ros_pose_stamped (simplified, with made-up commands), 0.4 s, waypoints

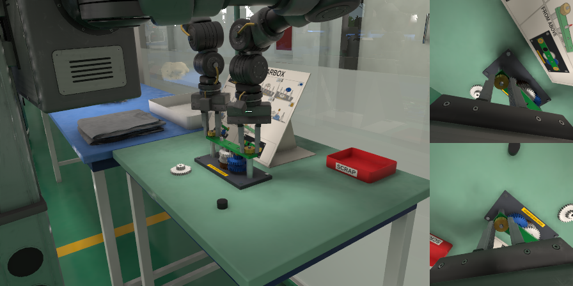R 438 -139 897, 0 0 -100, -72 69 0, 28. L 456 50 896, 0 0 -100, 49 -87 0, 28. Base. Camera -143 -775 1220, 56 76 -33, 80 -60 -5
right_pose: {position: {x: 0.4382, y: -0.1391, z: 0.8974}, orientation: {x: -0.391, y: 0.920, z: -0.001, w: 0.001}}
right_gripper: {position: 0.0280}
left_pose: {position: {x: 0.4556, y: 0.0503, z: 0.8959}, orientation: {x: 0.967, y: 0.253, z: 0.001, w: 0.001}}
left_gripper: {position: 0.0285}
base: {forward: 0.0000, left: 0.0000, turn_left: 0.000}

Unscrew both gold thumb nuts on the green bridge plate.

right_pose: {position: {x: 0.4384, y: -0.1392, z: 0.8973}, orientation: {x: -0.533, y: 0.846, z: 0.000, w: 0.001}}
right_gripper: {position: 0.0000}
left_pose: {position: {x: 0.4558, y: 0.0503, z: 0.8978}, orientation: {x: 0.914, y: 0.405, z: 0.001, w: 0.001}}
left_gripper: {position: 0.0003}
base: {forward: 0.0002, left: 0.0000, turn_left: 0.000}
